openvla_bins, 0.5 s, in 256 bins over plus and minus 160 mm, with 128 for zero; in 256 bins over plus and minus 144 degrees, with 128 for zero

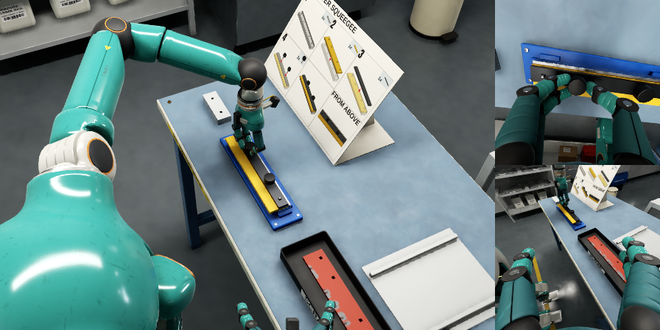R 65 247 932, 4 -40 91, 100 3 -4, 126, tips 0 -75 146, 12 74 147, -12 74 147. L 5 -47 1397, -1 65 76, 53 65 -55, 18, tips 0 19 145, 12 -18 146, -12 -15 146. Base. Camera 1120, 1 -63 -77

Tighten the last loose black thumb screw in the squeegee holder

128 128 128 128 128 128 255 128 128 128 128 128 128 128 128 128 127 128 128 128 165 171 7 128 128 128 128 128 128 128 128 128 128 128 128
